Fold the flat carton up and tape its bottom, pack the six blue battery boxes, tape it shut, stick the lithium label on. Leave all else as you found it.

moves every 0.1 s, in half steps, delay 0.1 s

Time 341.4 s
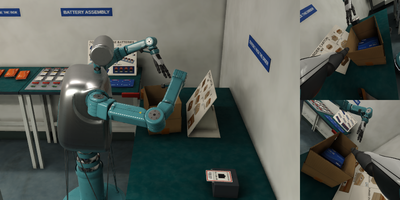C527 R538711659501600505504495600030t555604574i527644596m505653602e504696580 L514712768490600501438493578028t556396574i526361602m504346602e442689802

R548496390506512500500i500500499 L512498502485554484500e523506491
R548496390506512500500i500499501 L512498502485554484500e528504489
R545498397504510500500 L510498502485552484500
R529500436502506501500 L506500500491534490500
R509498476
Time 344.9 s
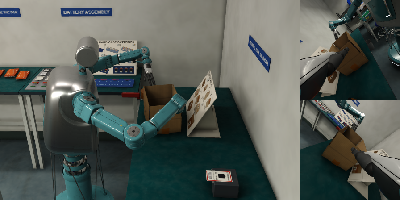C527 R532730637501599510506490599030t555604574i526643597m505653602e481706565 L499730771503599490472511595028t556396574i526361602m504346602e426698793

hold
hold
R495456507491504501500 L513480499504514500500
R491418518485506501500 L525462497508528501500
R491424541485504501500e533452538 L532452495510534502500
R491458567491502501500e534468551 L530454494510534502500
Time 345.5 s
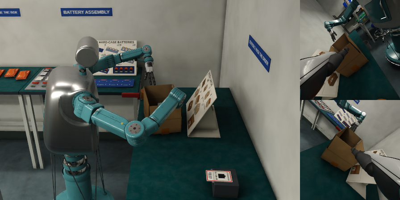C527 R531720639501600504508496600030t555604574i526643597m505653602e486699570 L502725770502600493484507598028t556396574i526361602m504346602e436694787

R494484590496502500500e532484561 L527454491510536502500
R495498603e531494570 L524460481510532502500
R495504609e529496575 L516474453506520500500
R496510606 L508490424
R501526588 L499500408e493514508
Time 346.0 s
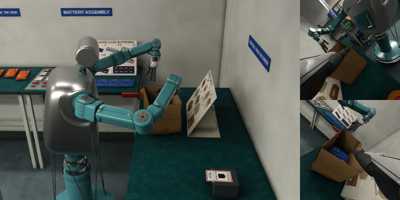C527 R529717664500600500509500600030t555604574i526643597m505653602e494697589 L508716763500600500509500600028t556396574i526361602m504346602e448687778

R511544566 L497504401e499510504
R528548539 L497506396
R542536518 L498510399
R550518508 L491530417
R543504506 L482548440
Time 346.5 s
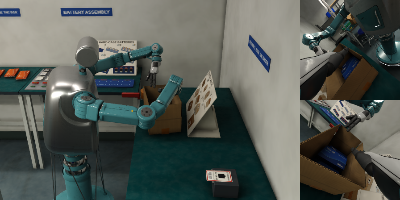C527 R536726677500600500509500600030t555604574i526643597m505653602e495699600 L507718738500600500509500600028t556396574i526361602m504346602e448691777

R493488497 L470546467
R444474485m497500500 L459532484
R440454462m497501499 L452516490
R464444442m499500500 L460504493
R488460418 L507492503
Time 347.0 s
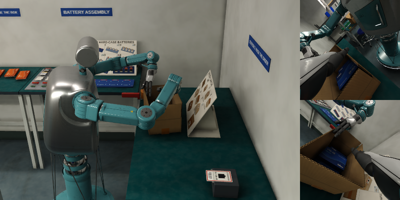C527 R530720672501600501509499600030t555604574i527643597m504654602e494698591 L498726731501600500509500600027t556396574i525361602m504346602e441697783

R500482399e480494424 L554476514i503496495e540474468
R503496390e473498419 L559454531i503496494
R505500391e470500427 L537444550i501496495
R505510403502498501500 L514458576
R505528419504498500500 L505482594
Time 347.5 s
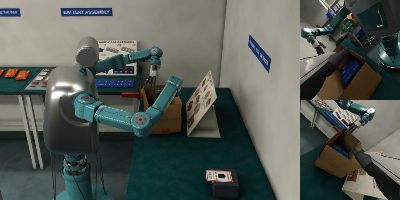C527 R530716646501600501509499600030t555604574i527643597m504653602e487698572 L507717739500600499509501600028t556396574i527360601m504346602e448690778

R507562449511496500500 L504496602
R508584479517494500500 L504498602
R504562495513496501500 L501500599
R503524499 L498506589502498501500
L488520560500486500500
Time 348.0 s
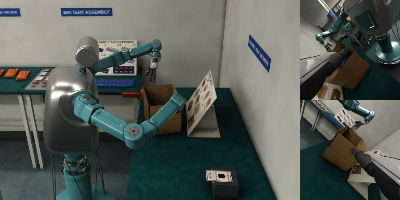C527 R532730637501599511506489599030t555604574i527643597m504653602e481706565 L508716765500600498509502600028t556396574i527360601m504346602e448686777

L479534528496474499500
L472544511492466499500e428540560
L470546501490464498500
L469546497490466498500
L472540496492470499500
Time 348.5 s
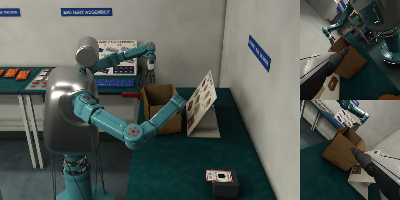C527 R532730637501599511506489599030t555604574i527643597m504653602e481706565 L502726770502600493483507598028t556396574i527360601m504346602e431695790

L482526497494480500500
L493514497496490500500
hold
hold
hold
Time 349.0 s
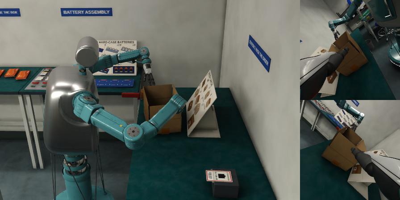C527 R532730637501599511506489599030t555604574i527643597m504653602e481706565 L498730769503599490471510595028t556396574i527360601m504346602e425698793

R500500523 L501498475
R498500544500498500500 L504496450
R498498551498498499500 L505496446502498501500
R496496545496500500500 L505498453m500499499
R494502545496500500500m500501499 L506502451504500501500
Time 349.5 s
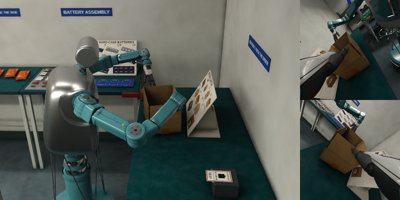C527 R531730645501600510505490599029t555604574i527643597m504652603e485706571 L499730761503600491470510595028t556396574i527360601m505347603e425699793

R494508549496500500500m500502498e516496530 L507508449504502501500m500500499
R495516554496500500500e516498532 L508516445506502500500m500498497
R493524553496500500500m500503496 L507524447506502502500m500497495
R494534549494500500500m500503496 L506534451506500502500e514506492
R494542543494498500500m501503496 L506542457506500502500m501497496
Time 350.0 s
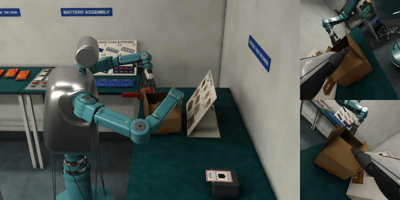C527 R530733658500600506505494600029t555604574i527643597m504652603e488707579 L501733748501600495470505595027t556396574i527360601m504348603e429700791

R495548535494498500500 L504546467506502502500m501499499
R496550526494500500500m501502498 L504550474506502502500m501499499
R496534516494500500500 L502548484506500502500m502499499
R498516506 L501544492
R499506502m501499502 L499528497i500498497m502499499
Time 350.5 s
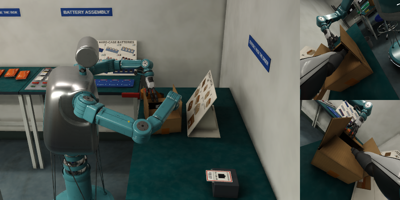C527 R529743664501600502505498600031t555604574i527643597m504656599e489710583 L502745741500600498470501595029t556396574i527359600m504345600e431704789

Rm501498502 L500516500i500497497
Rm501497503 Li500497496
Rm501497503
Li500498496m499500500
R501502498 L500502500i500497496m499500501
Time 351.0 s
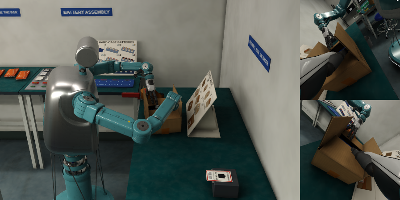C527 R529743665501600502505498600031t555604574i527643597m504655599e489711584 L501748741500600498470501595030t556396574i527358599m505344598e431705789

Rm501497504
R509516510506490500500 Li500497495m499501503
R522540527521472501500m501496505 Li501498495
R524552556533468504500 Li501498495
R515546585537482503500 Li501497495m500503504
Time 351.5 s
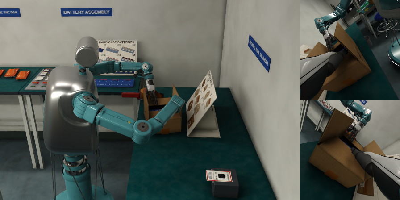C527 R532749671498599516491484598030t555604574i527644597m505653602e489716590 L501748741500600499470501595030t556396574i527357598m504344600e431705789

R505532598535494503500 Li500498497m500504504
R502518595530500501500m499500499
R500514585523502500500t499500500m499501498
R495518575515500501500t499500501m499502498e495512552 L501502503502500501500i500498498
R494524555511500500500e495508541 L500488506500500500500m499504505
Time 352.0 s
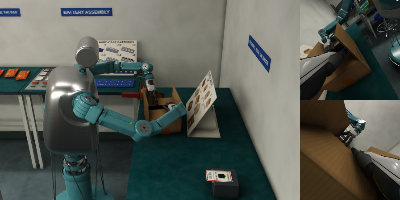C527 R532755695495592539489460591029t555604574i527643597m504653602e488724607 L502748741500600499470501595030t556396574i526357598m505345600e431705789

R499530532509502499500t499500501e492514527 L499464515494502498500
R499526515506502500500 L494436517483498494500i500499498m500504505
Rt500501500 L487418512469490490500m501500500
R499508502m500499501 L470416501463476486500i500501500m500498498
R500506500 L446422490461464483500i500501501m500498497e387480545
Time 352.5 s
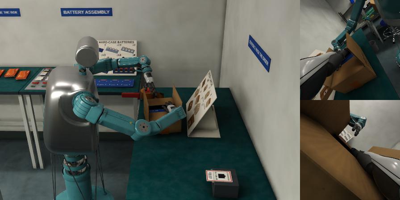C527 R532759700495589544490455589030t556604574i527644596m504654601e487726611 L499731743508598480464521591029t556396574i527355595m504348604e422702794

Rt501500500m500498502 L436448482465460474500
L442486478472466461500
Rt501499500 L450512474480472452500m500499499
L459526478485474454500
Rt498501500 L483544489491484473500
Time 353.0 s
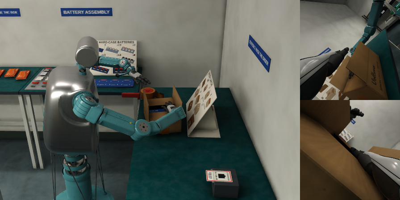C527 R531759700495589545490455589031t558603574i527644596m504654601e487726611 L486727737548581467454555569030t556396574i527356596m504346602e389695800

Rt498501500m500498502 L506560500497494490500
Rt498501500 L518560503
Ri500498501m500498503 L516548502500500500500
Rm500498503 L526528504500500504500
L536518505500500511500
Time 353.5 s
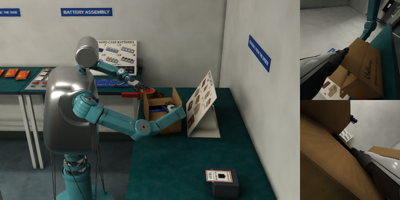C527 R531759700495590544490455589029t555604574i527643596m504654602e487726611 L489738737552579467454559567032t556396574i526352590m504346602e392701799

Ri500498502 L547518507501500513500i502504505
Rm500498502 L548522508501500515500i502504506
L548530508502500518500i501505507m500501501e556512493
L547536507501500520500i500506508
Ri500498502 L538540506502500522500i500509511
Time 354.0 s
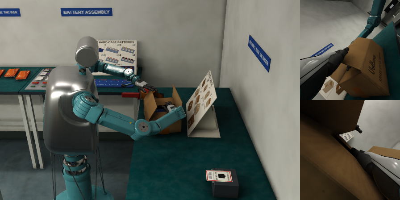C527 R532759700495590544490455589029t555604574i527643597m504653602e487726611 L501743738542583464448554566032t556396574i528352591m504347602e404706798

L530542505502500522500i500509511
L521542506503500520500
R501498496i500499502 L514540503502500518500i500509510
R501470485492498499500 L507538503503500516500i500509509
R503434475486500497500i500499502 L504534501503500514500i500509509
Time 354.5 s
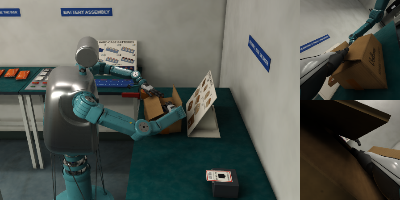C527 R532756699495590542489457590029t555604574i527642598m504653603e488725610 L506752739529588463440547565029t556396574i526357597m504347602e413709795

R505398465482500497500i501500500m500499501 L501532503501500513500
R505374459479500499500i500502498m500501499 L497532503501500513500i501507507
R505360453477500498500e530406473 L497530503502500511500
R505370459481506499500e524410477 L495524502501502509500i501506506
R502420488487528506500 L495516502i501505505
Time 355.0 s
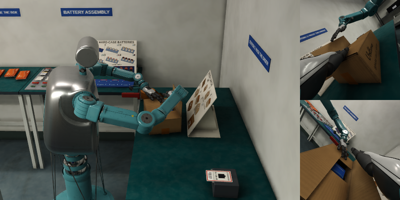C527 R533728689498596527489473596029t555604574i527643597m504653603e493710603 L506757739521590463436541564028t556396574i527359599m505346601e415711794

R499478519494552511500 Li501505505
R497504535498564512500 Li501505505
R497506537498566512500 Li501505505
R497504537498564512500 Li501504505m500501502
R497506537498564512500
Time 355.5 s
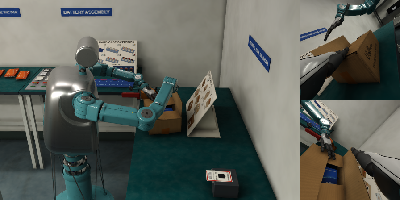C527 R533723694500598522538480590029t555604574i527644597m504653602e495703599 L506758739520590462435542564029t556396574i526358598m505346601e416711794

R497506537498566512500 Li501504505m500502503
R498506538498566512500 L497508501i501504505m499501501
R499504536498564510500 Li501504504
R499504532498556510500 Li501506506
R499504519500536506500 Li500508508m499502503
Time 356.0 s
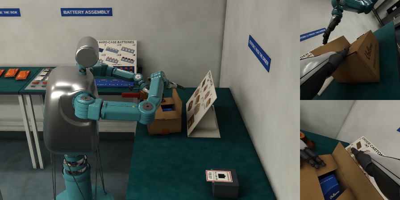C527 R532724704502598519586489551029t556604574i527644597m504653602e495699613 L506757739521590462436542564030t556396574i527357597m504345600e415711794

R501502509499516502500 Li500504504m500503503
R501502503 Lm500503503
R499502502500502500500 Li500503502m500503503
Li501503502
Li501503501
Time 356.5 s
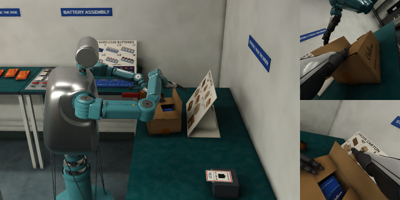C527 R532725705503598518589490544029t556604574i527644597m504653602e495699615 L506757739521590461436543564029t556396574i527358599m504346602e415711794

hold
R498512499
R492530499 L497508501505500504500i500504502
R487542499e499518491 Li501501501
R484544498 Li501500500m500504504
